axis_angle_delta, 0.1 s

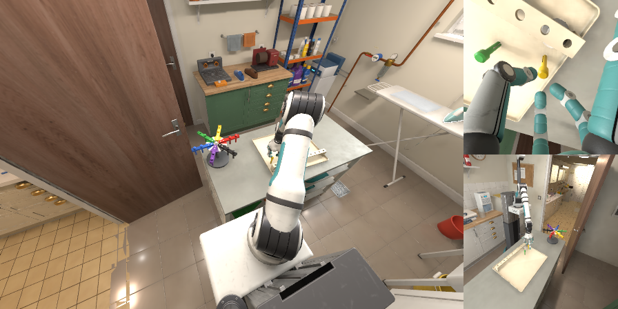R 513 -370 109, 6 -5 -100, 50 87 -2, 27, tips 0 -21 146, 113 -37 129, 12 17 146, -13 17 147, -113 -37 129. Base. Camera 12 155 933, 58 -24 -78, -39 -92 0

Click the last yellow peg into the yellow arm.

position: 0.0 0.1 -2.0; rotation: 0.70 0.70 -0.15 0.1; gripper: 2.3; thumb: 0.0 0.3 0.0; index: 0.0 0.0 0.0; middle: -0.1 -0.2 0.0; ring: 0.3 -0.3 0.0; little: 0.0 0.0 0.0
base: 0.0 0.0 0.0
